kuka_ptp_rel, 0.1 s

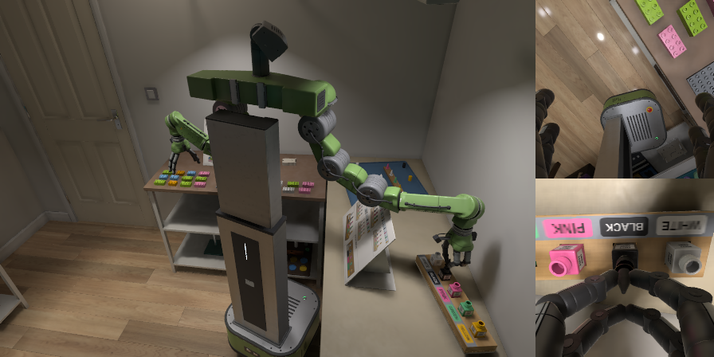R joints 90 26 26 50 140 121 17, 88 -748 124, 2 -6 -100, 85 52 -1, 6, tips 18 -11 146, 18 11 145, -18 5 143, -18 -5 143. L joints 91 -35 87 65 69 -158 141, 77 543 215, 0 0 -100, 96 -30 0, 126, tips 18 74 147, 18 -74 147, -18 -74 147, -18 74 147. Torso joints 769. Base. Camera -964 -636 1061, 71 45 -54, 51 -86 -5

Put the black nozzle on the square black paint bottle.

R: PTP_REL {A1 0.11, A2 -0.45, A3 -0.01, A4 0.57, A5 0.57, A6 -0.53, A7 0.24}
R: GRIP(0.0)
